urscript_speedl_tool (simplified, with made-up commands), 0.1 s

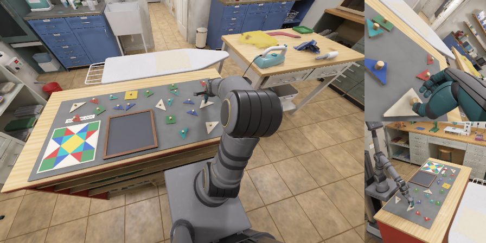R 141 523 537, 0 100 3, 14 -3 99, 21, tips 13 22 104, 18 56 105, 4 56 105. Base. Head -14 54. Camera 574, 0 81 58, 100 0 0

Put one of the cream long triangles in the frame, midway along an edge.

speedl(in_tool([0.001, -0.002, 0.032, 0.00, 0.00, 0.00]), a=5)
rq_move(199)
set_thumb([0.000, 0.000, 0.000])
set_index([0.000, 0.000, 0.000])
set_middle([0.000, 0.010, 0.000])
set_base([0.000, 0.000, 0.00])
set_head([0.00, 0.00])
